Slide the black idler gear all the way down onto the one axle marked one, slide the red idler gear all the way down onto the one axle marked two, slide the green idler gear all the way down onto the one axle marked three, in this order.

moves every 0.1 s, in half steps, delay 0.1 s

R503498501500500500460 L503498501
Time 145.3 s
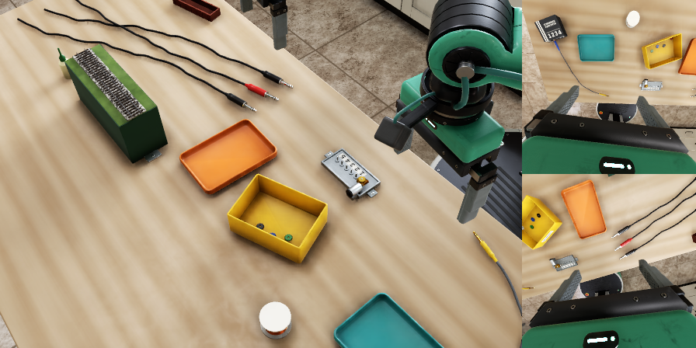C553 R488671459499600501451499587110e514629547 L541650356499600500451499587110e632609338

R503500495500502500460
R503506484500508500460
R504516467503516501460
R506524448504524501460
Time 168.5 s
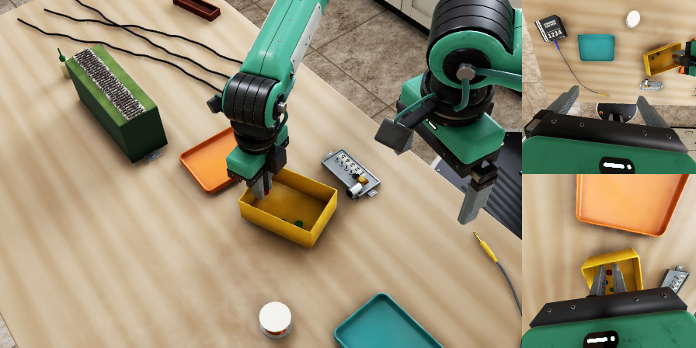C553 R486714404499600500555501583013e525648488 L541650356499600501451499587110e632609338

R586482537501520497500
R596498542499524498500
R600508543501524497500
R600510543501524497500
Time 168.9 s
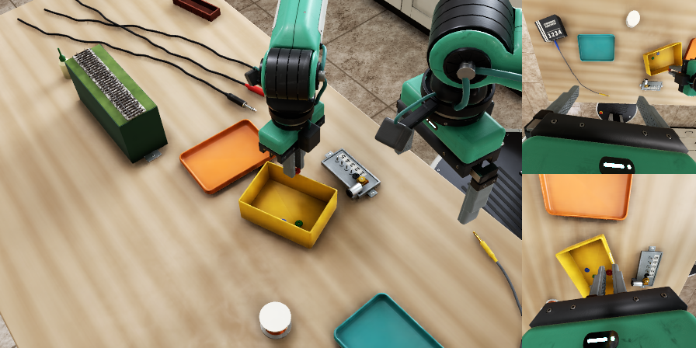C553 R502709410499600500566501575013e519646502 L541650356499600501451499587110e632609338

R595516538501524497500
R583522534501520497500
R556532524501514497500
R527538512
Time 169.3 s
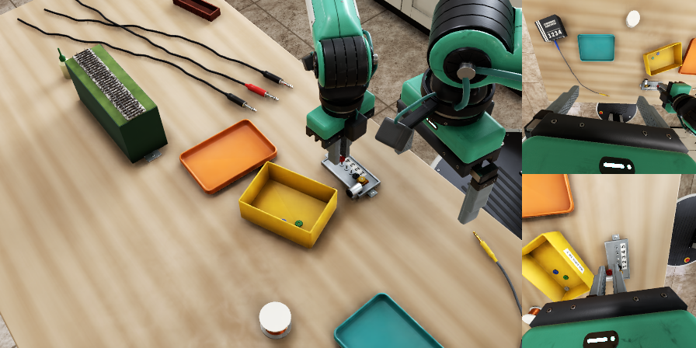C553 R521712418500600500578500563013e517648510 L541650356499600501451499587110e632609338

R510534505500502500500
R503526503
R501512502
hold
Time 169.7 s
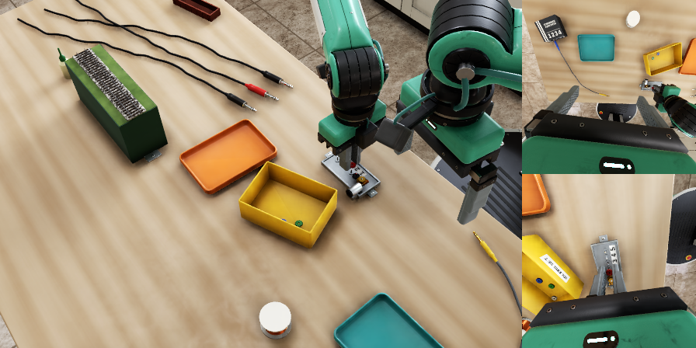C553 R524719419500600500580500561013e518652511 L541650356499600501451499587110e632609338

hold
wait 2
R500498500
hold
hold
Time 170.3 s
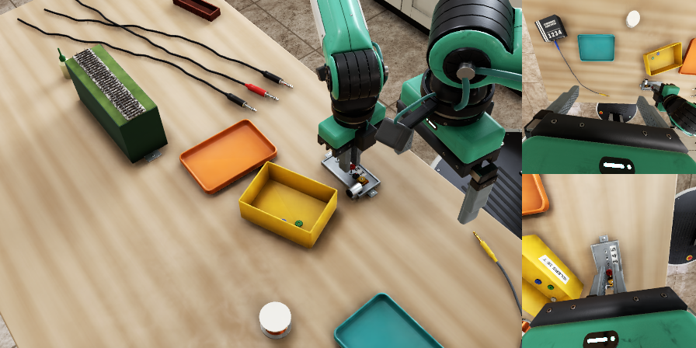C553 R524719419500600500579500561013e518652511 L541650356499600501451499587110e632609338

hold
R501500502
R501502502
R501504502
R501504502
R501504502
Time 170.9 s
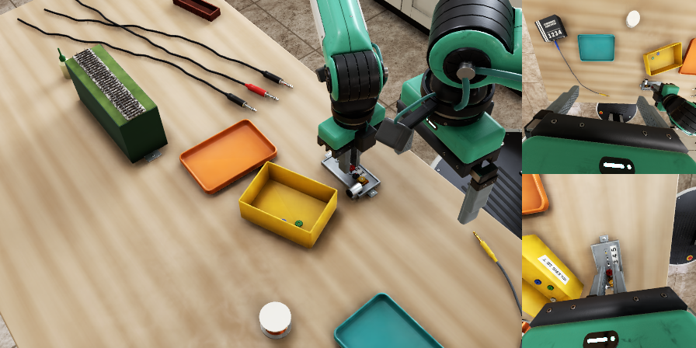C553 R524720419500600500579500561013e518653511 L541650356499600501451499587110e632609338

R503504501
R503506501
R501510502
R501512502
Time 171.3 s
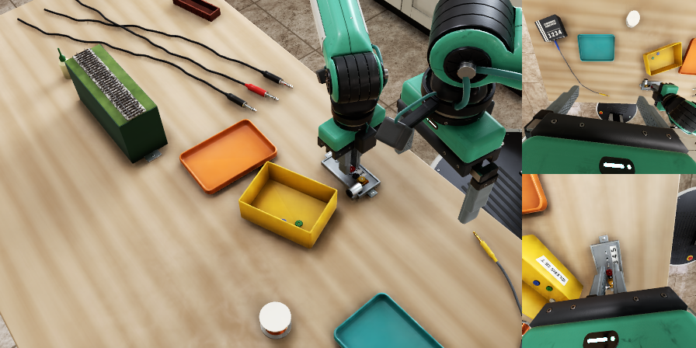C553 R524721419500600500579500561013e518653510 L541650356499600500451499587110e632609338

R501508502 L501498502
hold
hold
hold
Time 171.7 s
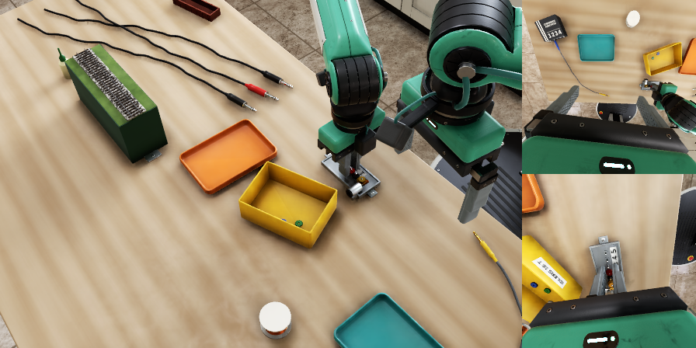C553 R524722419500600500579500561013e518654511 L541650356499600501451499587110e632609338

R501500502
R501496502
R501494502503500503500
R501492502506500506500
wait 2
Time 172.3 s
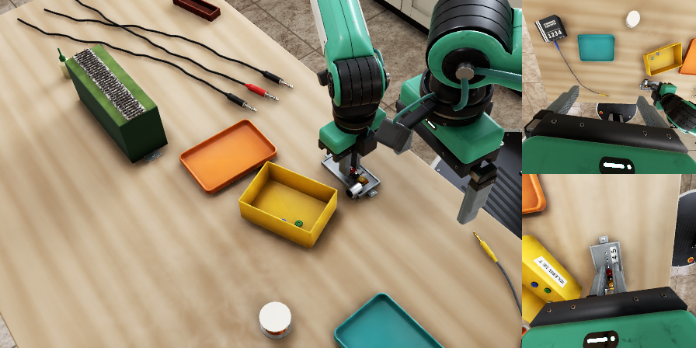C553 R524722419498600503579500561013e518653509 L541650356499600501451499587110e632609338

hold
R501500502500498500500
R501500502500494500500
R501502502
R501504502
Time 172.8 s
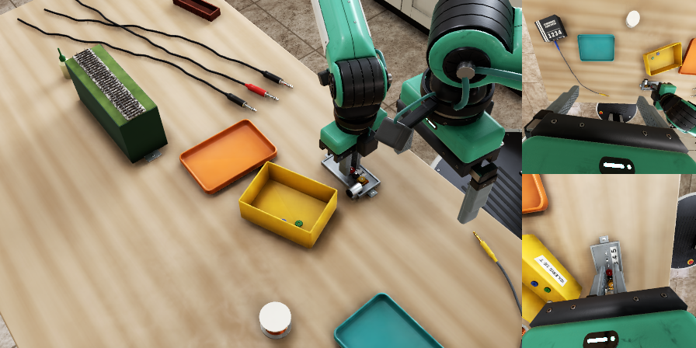C553 R524722419498600503578500562013e518653509 L541650356499600501451499587110e632609338

R501504502
R501502502
R501502502
hold
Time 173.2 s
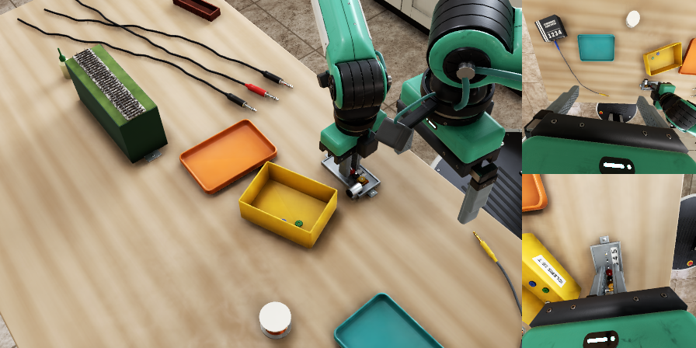C553 R524723419498600503578500563013e518653509 L541650356499600501451499587110e632609338

hold
hold
hold
R501498502500500500510
R501498502500500500506
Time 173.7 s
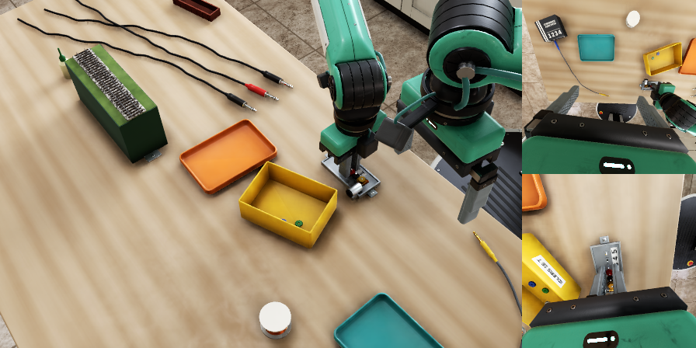C553 R524723419497600503578500563013e518653509 L541650356499600501451499587110e632609338

hold
hold
R501498502
hold
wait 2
